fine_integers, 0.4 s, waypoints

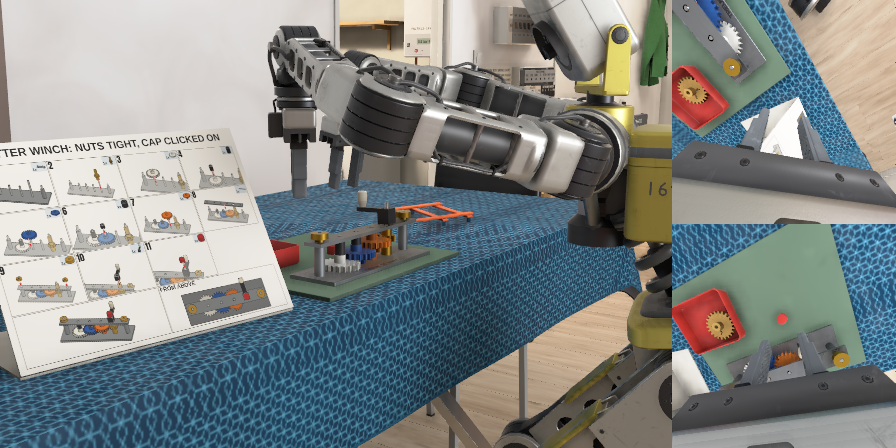R 498 -47 148, 17 -4 -98, -40 -92 -3, 38. L 441 256 180, 0 0 -100, -48 88 0, 41. Base. Camera -129 1415 367, 40 -90 -19, -92 -40 0
49783,-4703,14813,30577,-6349,2735,3791,44117,25622,17953,7721,-30436,26,4084,0,0,0

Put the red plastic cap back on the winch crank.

52007,-4702,5930,30151,-8916,92,3791,44120,25620,17950,7720,-30430,32,4084,2,0,0
